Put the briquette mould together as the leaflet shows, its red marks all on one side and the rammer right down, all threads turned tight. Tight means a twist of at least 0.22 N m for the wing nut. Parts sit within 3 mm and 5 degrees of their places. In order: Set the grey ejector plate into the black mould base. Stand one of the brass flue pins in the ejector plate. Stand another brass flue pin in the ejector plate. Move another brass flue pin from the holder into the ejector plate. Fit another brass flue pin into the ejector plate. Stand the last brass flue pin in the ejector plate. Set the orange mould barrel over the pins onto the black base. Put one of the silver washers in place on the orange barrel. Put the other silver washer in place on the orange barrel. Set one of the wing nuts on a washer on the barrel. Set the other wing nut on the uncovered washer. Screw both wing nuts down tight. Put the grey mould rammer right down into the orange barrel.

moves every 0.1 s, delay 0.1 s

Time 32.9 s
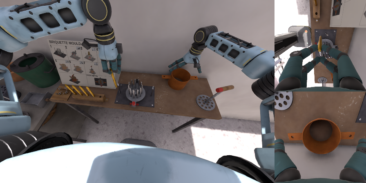C558 R579610362500600500400500505112t519409615i519594613m481594613r481407614e602550288 L480575329499600500511500599007t518510631i519487631m481494630r481505630e410531302 E507557

L559501504e553495519
L549502503e545498514
L535505502e533500509
L522510501
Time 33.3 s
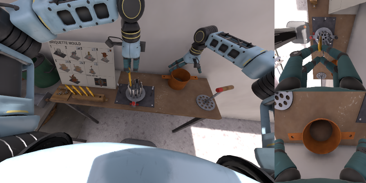C558 R579610362500600500400500505112t519409615i519594613m481594613r481407614e602550288 L500575330499600500511501599007t518510631i519487631m481494630r481505630e427529308 E507557

L511521501
L504532500
L501542499
L499547499
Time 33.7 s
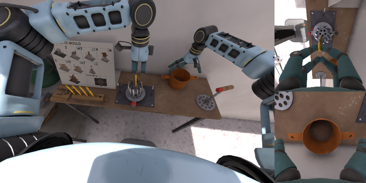C558 R579610362500600500400500505112t519409615i519594613m481594613r481407614e602550288 L506580331500600500511500599007t518510631i519487631m481494630r481505630e432530310 E507557

L499543499e499517504
L499534499
L499521499
L499511498
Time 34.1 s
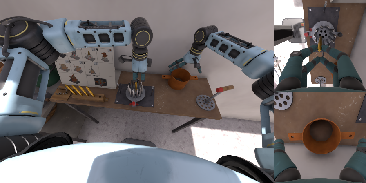C558 R579610362500600500400500505112t519409615i519594613m481594613r481407614e602550288 L506594331500600500511500599007t518510631i519487631m481494630r481505630e432536312 E507557

L499505498
hold
hold
hold
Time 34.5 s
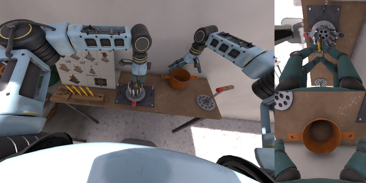C558 R579610362500600500400500505112t519409615i519594613m481594613r481407614e602550288 L506597331500600500511500599007t518510631i519487631m481494630r481505630e432537312 E507557

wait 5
L498499499
hold
hold
hold
hold
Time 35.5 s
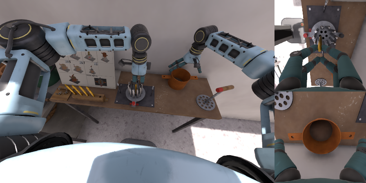C558 R579610362500600500400500505112t519409615i519594613m481594613r481407614e602550288 L506597331500600500511500599007t518510631i519487631m481494630r481505630e431537312 E507557

L499502500499500500500
L499506500
L498509500498500500500
L498510500
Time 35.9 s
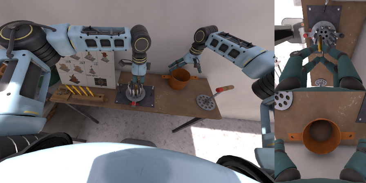C558 R579610362500600500400500505112t519409615i519594613m481594613r481407614e602550288 L505599331500600499511501599007t518510631i519487631m481494630r481505630e431538312 E507557

L498509499
L499508499
L499507499
L500506499
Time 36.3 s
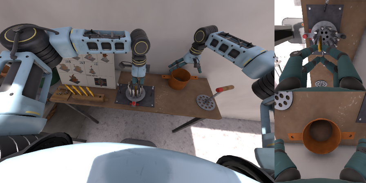C558 R579610362500600500400500505112t519409615i519594613m481594613r481407614e602550288 L505602331500600498511502599007t518510631i519487631m481494630r481505630e431540312 E507557

L499504499
hold
hold
hold
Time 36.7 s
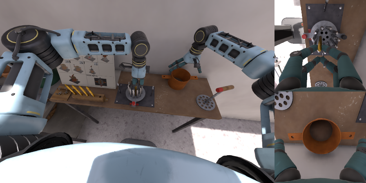C558 R579610362500600500400500505112t519409615i519594613m481594613r481407614e602550288 L505603331500600498511502599007t518510631i519487631m481494630r481505630e431540312 E507557

L500506499t500490496i500520490
L500512499
L500514499
L499512499t500492496i500515493m500511494r500489494
L499507499500500500500t500497499i500505498m500504498r500496498
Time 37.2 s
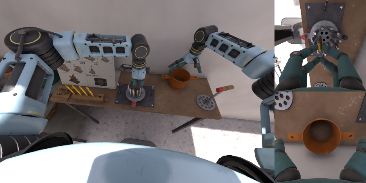C558 R579610362500600500400500505112t519409615i519594613m481594613r481407614e602550288 L505606331500600498511502599007t518510631i519488631m481494630r481505630e432542313 E507557

Lt500501500i500499500m500499500r500501500
Lt500503500i500496500m500497500r500503500
L499496498t500505500i500495500m500495500r500505500
L499482498t500506500i500494500m500492500r500508500e501490499
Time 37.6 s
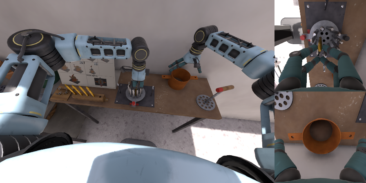C558 R579610362500600500400500505112t519409615i519594613m481594613r481407614e602550288 L505608331500600498511502599011t518512631i519486631m481492630r481507630e432543313 E507557

L495468498t500505500i500495500m500491501r500509501
L475465497i500498500m500492501r500508501
L451472494t500502500
L429485493r500503500e437496476
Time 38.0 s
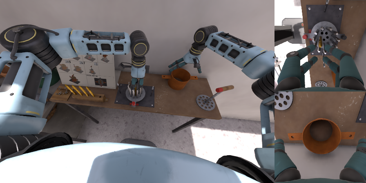C558 R579610362500600500400500505112t519409615i519594613m481594613r481407614e602550288 L503601331500600498511502599022t518518631i519480631m481484631r481516631e429539312 E507557

L417496491501500500500r500502500e429502467
L412505490m500499500e426508458
L411510489e430513451
L411513489500500501500e436516445
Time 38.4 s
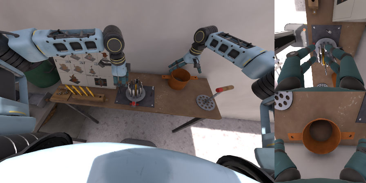C558 R579610362500600500400500505112t519409615i519594613m481594613r481407614e602550288 L480598329501600499511500599023t518519631i519480631m481482631r481519631e408539303 E507557

L413515490e442519440
L422517492500500501500e454519444
L433519495e467516452
L447518499
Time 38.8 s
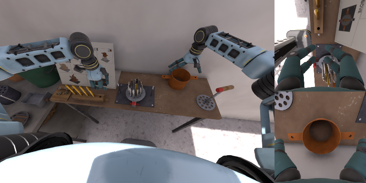C558 R580610362500600500400500505112t519409615i519594613m481594613r481407614e603550289 L454602326501600500511500599023t518519631i519480631m481481631r481519631e389545284 E507557

L460516501
L474511501
L486507500
hold
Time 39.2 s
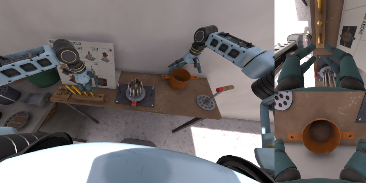C558 R580610362500600500400500505112t519409615i519594613m481594613r481407614e603550289 L438608327501600500511500599023t518519631i519480631m481481631r481519631e383548274 E507557

hold
hold
hold
hold
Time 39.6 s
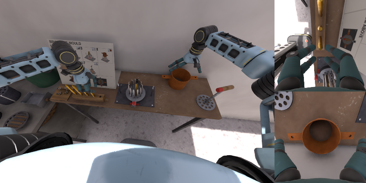C558 R580610362500600500400500505112t519409615i519594613m481594613r481407614e602550289 L437608327500600500511500599023t518519631i519480631m481481631r481519631e382548273 E507557

hold
hold
L501499499
hold
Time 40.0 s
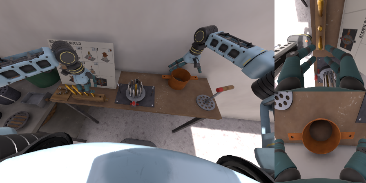C558 R580610362500600500400500505112t519409615i519594613m481594613r481407614e603550289 L437608327500600500511500599023t518519631i519480631m481481631r481519631e383548273 E507557

hold
L500499499t500498499i500503499m500503499r500497499
L499499499t500494498i500508497m500509497r500492497
L498499499t500495500i500505500m500505500r500495500
Lm500503501
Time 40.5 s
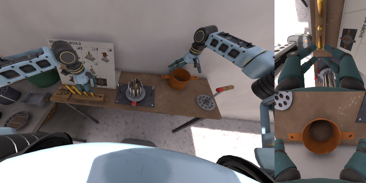C558 R580610362500600500400500505112t519409615i519594613m481594613r481407614e602550289 L437608327500600500511500599016t518516630i519484630m481485630r481515630e383548273 E507557

Lt500497501i500501501m500502501r500499501
Lt500496501i500503501m500504501r500497501
Lt500495500i500504500m500505500r500496500
Lt500497500m500505500r500496500
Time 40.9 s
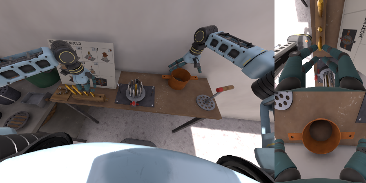C558 R580610362500600500400500505112t519409615i519594613m481594613r481407614e602550289 L437608327500600500511500599009t518512632i519487631m481489631r481512631e382548273 E507557

Lt500500499i500499500m500505500r500495500
Lm500505500r500496500
Lr500496500
Lt500498499i500503499m500502499r500498499
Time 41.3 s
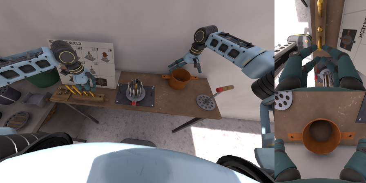C558 R580610362500600500400500505112t519409615i519594613m481594613r481407614e602550289 L437608327500600500511500599009t518511631i519486631m481494631r481507631e382548273 E507557

Lt500494498i500509497m500507496r500494497
Li500510497m500508496r500493496
hold
Lt500495498r500493497
hold
Lt500494498i500509496m500508496
L501491498r500492496
L501476498i500510496
L502460499m500509496r500491496
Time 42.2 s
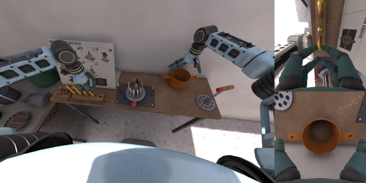C558 R580610362500600500400500505112t519409615i519594613m481594613r481407614e603550289 L437607327500600500511500599007t518510631i519487631m481495630r481507630e382548273 E507557

L505449499t500493497
L512444500t500492497i500512495m500511495r500489495
L521445501t500491496i500514494m500512494r500488494
L532449502t500490496i500516493m500514493r500486493e517478528
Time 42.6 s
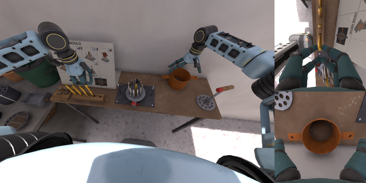C558 R580609362500600500400500505112t519409615i519594613m481594613r481407614e603550289 L439592327500600500511500599007t518510631i519488631m481495630r481507630e383546274 E507557

L542454503t500489495i500517492m500515491r500484492e524474534
L550458504e529472537
L556462504e536471539
L560467504m500515492e541473539
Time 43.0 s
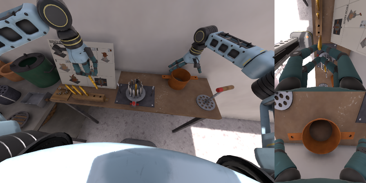C558 R580610362500600500400500505112t519409615i519594613m481594613r481407614e603550289 L452577328500600500511500599006t518509630i519488631m481496630r481506630e389538283 E507557

L563473504e545475538
L566481505e549478536
L567488505e552481533
L567494505e554485530
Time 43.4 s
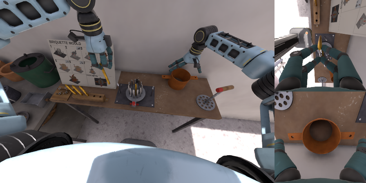C558 R579610362500600500400500505112t519409615i519594613m481594613r481407614e602550288 L472569330499600499511501599006t518509630i519488631m481496630r481506630e403530295 E507557

L566498505e554489526
L560501504e552492522
L552502504
L540504503
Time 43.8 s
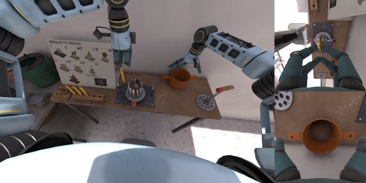C558 R579610362500600500400500505112t519409615i519594613m481594613r481407614e602550288 L492569332499600499511501599006t518509630i519488631m481496630r481506630e419525304 E507557

L527506502
L516514501
L507524500
L502535499
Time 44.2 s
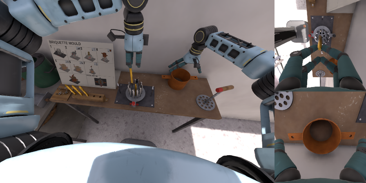C558 R579610362500600500400500505112t519409615i519594613m481594613r481407614e602550288 L501571333500600499511501599006t518509630i519488631m481496630r481506630e429525308 E507557

L500542499e497516505
L499547499e497517505
L499549499e498518505
L498544499
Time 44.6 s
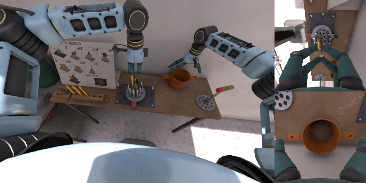C558 R579610362500600500400500505112t519409615i519594613m481594613r481407614e602550288 L501585333500600499511501599006t518509630i519488631m481496630r481506630e429530309 E507557

L499536498
L499525498
L499515499
L499507499
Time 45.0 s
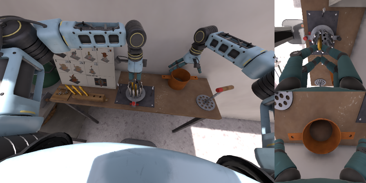C558 R579610362500600500400500505112t519409615i519594613m481594613r481407614e602550288 L501596333500600500511500599006t518509630i519488631m481496630r481506630e428535311 E507557

hold
hold
hold
hold
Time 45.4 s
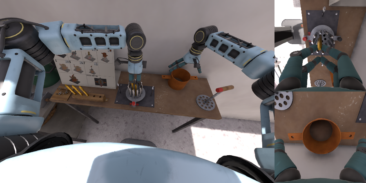C558 R579610362500600500400500505112t519409615i519594613m481594613r481407614e602550288 L501598333500600500511500599006t518509630i519488631m481496630r481506630e428536311 E507557

hold
hold
hold
hold
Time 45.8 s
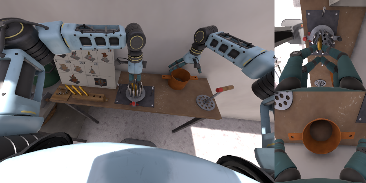C558 R579610362500600500400500505112t519409615i519594613m481594613r481407614e602550288 L501598333500600500511500599006t518509630i519488631m481496630r481506630e428536311 E507557

hold
L499499499
hold
hold
L499503499
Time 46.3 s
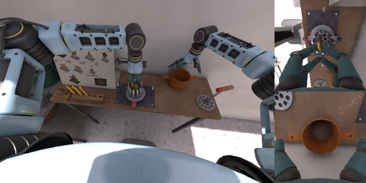C558 R579610362500600500400500505112t519409615i519594613m481594613r481407614e602550288 L501598333500600500511500599006t518509630i519488631m481496630r481506630e428536311 E507557

L499507499499500500500
L499510500
L499511500498500501500
L499510500
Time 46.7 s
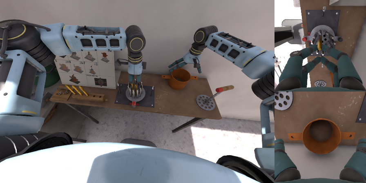C558 R579610362500600500400500505112t519409615i519594613m481594613r481407614e602550288 L501600333500600499511501599006t518509630i519488631m481496630r481506630e428537311 E507557

L499508499
L499507499500500500500
L499506499
hold
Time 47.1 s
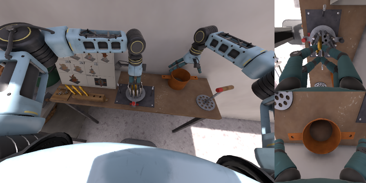C558 R579610362500600500400500505112t519409615i519594613m481594613r481407614e602550288 L501603333499600498511502599006t518509630i519488631m481496630r481506630e429539311 E507557

hold
hold
hold
L500506498
L500512498
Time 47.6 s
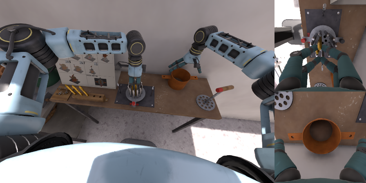C558 R579610362500600500400500505112t519409615i519594613m481594613r481407614e602550288 L501604334500600498511502599006t518509630i519488631m481496630r481506630e429539312 E507557

L500514498
L499512499t500493497i500513494m500512494r500488494
Lt500497499i500505498m500504498r500496498
Lt500501500i500499500m500499500r500501500
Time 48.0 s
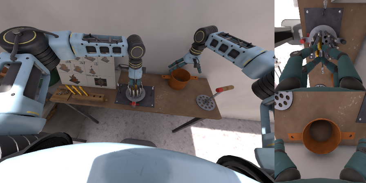C558 R579610362500600500400500505112t519409615i519594613m481594613r481407614e602550288 L501608333499600498511502599006t518509630i519488631m481495630r481506630e429541312 E507557

Lt500503500i500497500m500497500r500503500
L499497499t500505500i500495500m500495500r500505500e502497500
L499485499t500506500i500495500m500491500r500507500e502491499
L496471499t500506501i500494500m500490501r500508501e497487497
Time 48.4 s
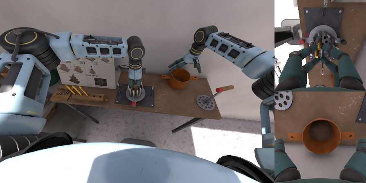C558 R579610362500600500400500505112t519409615i519594613m481594613r481407614e602550288 L501608333499600498511502599012t518513630i519485631m481493630r481509630e429541312 E507557

L479466497i500498500m500491501r500507501e481486492
L459470494e462489485
L438482492t500501500r500503500e445495477
L425492491501500500500e436501469
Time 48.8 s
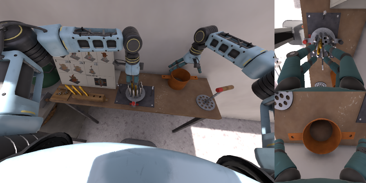C558 R579610362500600500400500505112t519409615i519594613m481594613r481407614e602550288 L496599333500600498511502599022t518518631i519480631m481483631r481517631e423537310 E507557

L418501490e434507462
L417506490e434513455
L417510489e439517450
L417512489500500501500e446518446
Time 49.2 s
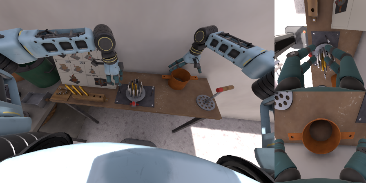C558 R580610362500600500400500505112t519409615i519594613m481594613r481407614e603550288 L473598331501600499511501599022t518519631i519481631m481482631r481519631e403538298 E507557

L418513490
L420513491
L429515493500500501500
L440516496
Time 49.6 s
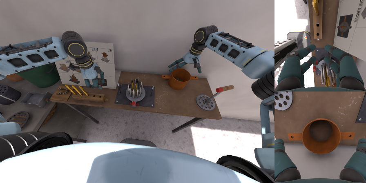C558 R580610362500600500400500505112t519409615i519594613m481594613r481407614e603550289 L447602328501600500511500599022t518519631i519481631m481482631r481519631e386544281 E507557

L454516499
L465514501
L478510501
L487506500
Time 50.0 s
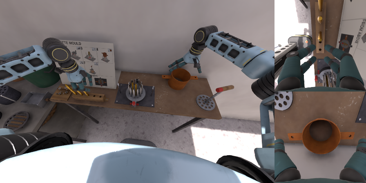C558 R580610362500600500400500505112t519409615i519594613m481594613r481407614e603550289 L430607328501600500511500599022t518519631i519481631m481482631r481519631e381549269 E507557

hold
hold
hold
hold
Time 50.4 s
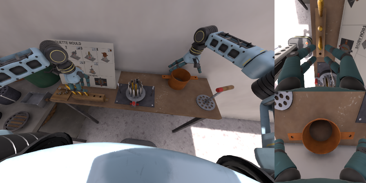C558 R580610362500600500400500505112t519409615i519594613m481594613r481407614e603550289 L427608328500600499511501599022t518519631i519481631m481482631r481519631e380549267 E507557

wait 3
L501499499
hold
hold
Lt500498499i500503499m500504499r500497499
L499499499t500494498i500509497m500509497r500492497
Lt500495500i500505500m500505500r500496500
Lm500504501r500497501
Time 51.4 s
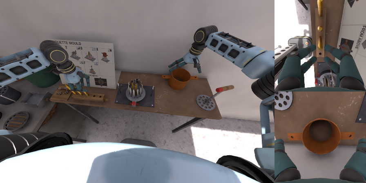C558 R580610362500600500400500505112t519409615i519594613m481594613r481407614e603550289 L427608328500600499511501599018t518517630i519483630m481484631r481516630e380549267 E507557

Lt500498501i500502501m500502501
Lt500496501i500503501m500504501r500497501
Lt500495500i500504500m500505500r500496500
Lt501500500i500499500m500505500r500495500
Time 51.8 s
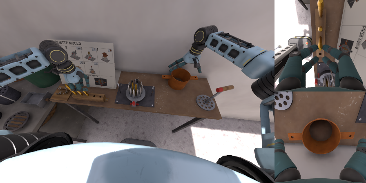C558 R580610362500600500400500505112t519409615i519594613m481594613r481407614e603550289 L427608328500600500511501599010t518513631i519487631m481489631r481513631e380549267 E507557

Lt500501499m500506500r500495500
Lr500495500
Lr500495500
Lt500497499i500505498m500504497r500496498
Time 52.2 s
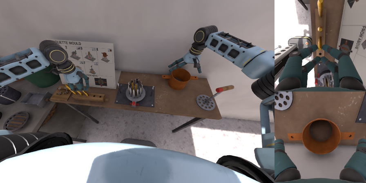C558 R580610362500600500400500505112t519409615i519594613m481594613r481407614e603550289 L427608328500600500511501599011t519513631i519486631m481494632r481508631e380549267 E507557

Lt500492497i500512496m500511494r500490495
Lt500488495i500518492m500517490r500484491
Lt500490496i500514494m500515492r500486493
Li500514494
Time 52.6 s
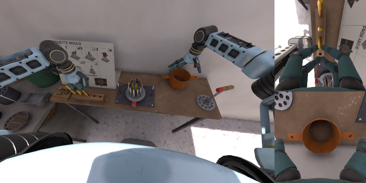C558 R580610362500600500400500505112t519409615i519594613m481594613r481407614e603550289 L427608328500600499511501599006t519510630i519488630m481495630r481506630e380549267 E507557

Lr500486493
Lm500515492
L500490499i500515493m500516492r500485492
L500473499t500490496
L504456500501499500500i500516493m500516491
L509444500501498500500
